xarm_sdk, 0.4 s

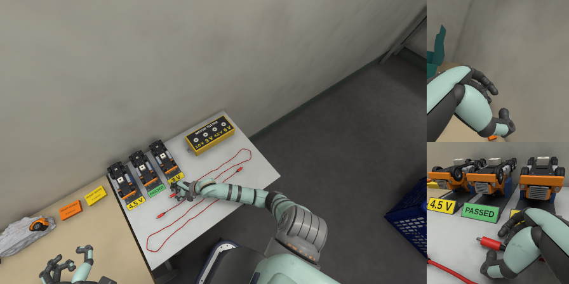R 504 -180 782, 28 68 -68, 91 -41 -3, 16, tips 14 19 90, 14 60 91, 5 37 62. L 492 87 1242, 79 -54 -29, -58 -81 -7, 16, tips 14 -19 90, 14 -59 91, 5 -37 63. Base. Camera 229 -72 1744, 24 -41 -88, -85 -52 1
right.set_servo_cartesian([504.2, -180.1, 782.5, -177.6, -47.4, 64.2])
right.set_gripper_position(169)
right.move_thumb(14.2, 19.4, 90.5)
right.move_index(14.1, 59.5, 91.4)
right.move_middle(4.7, 36.5, 62.2)
left.set_servo_cartesian([492.1, 87.1, 1241.9, -167.2, -72.6, -47.5])
left.set_gripper_position(168)
left.move_thumb(14.0, -19.5, 90.3)
left.move_index(14.2, -59.3, 91.4)
left.move_middle(5.3, -36.7, 62.5)
base.move(0.0, 0.0, 0.0)

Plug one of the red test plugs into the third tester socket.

right.set_servo_cartesian([503.7, -180.6, 777.2, -177.6, -47.3, 64.2])
right.set_gripper_position(174)
right.move_index(14.3, 59.2, 91.8)
right.move_middle(4.7, 36.6, 62.3)
left.set_servo_cartesian([492.4, 87.1, 1241.8, -166.9, -72.6, -47.8])
left.set_gripper_position(166)
left.move_thumb(14.1, -20.3, 89.8)
left.move_index(14.1, -59.6, 91.7)
left.move_middle(5.5, -36.7, 62.8)
base.move(-0.1, -0.1, 0.0)
